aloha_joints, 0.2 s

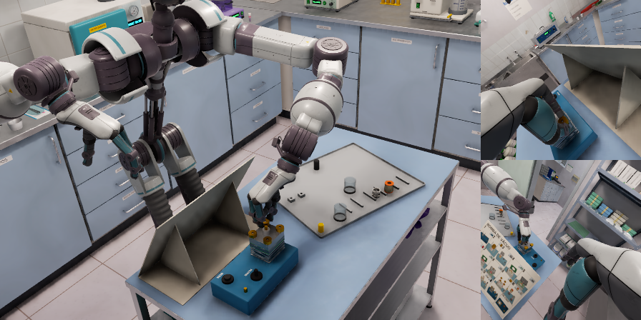R joints 106 106 -65 125 104 -71 1, 448 -499 464, -1 1 -100, 94 35 0, 119, tips 21 -14 152, 30 130 154, 6 130 155. L joints 100 22 -97 93 105 -47 -39, 623 -161 155, -1 -3 -100, 17 98 -4, 7, tips 26 -38 153, 24 -75 155, 9 -55 79. Torso joints 512. Base. Camera 1390 -997 1075, -60 60 -53, 74 67 -8
[1.746, 0.387, -1.694, 1.623, 1.838, -0.823, -0.677, 0.06, 0.026, -0.038, 0.153, 0.024, -0.075, 0.155, 0.009, -0.055, 0.079, 1.852, 1.848, -1.136, 2.180, 1.813, -1.244, 0.019, 1.00, 0.021, -0.014, 0.152, 0.030, 0.130, 0.154, 0.006, 0.130, 0.155, 0.512, 0.000, 0.000, 0.000]

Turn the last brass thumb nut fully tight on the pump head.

[1.741, 0.384, -1.687, 1.616, 1.852, -0.840, -0.710, 0.00, 0.024, -0.071, 0.140, 0.029, -0.044, 0.142, 0.009, -0.055, 0.079, 1.852, 1.849, -1.136, 2.180, 1.814, -1.243, 0.019, 1.00, 0.021, -0.014, 0.152, 0.030, 0.130, 0.154, 0.006, 0.130, 0.155, 0.512, 0.000, 0.000, 0.000]
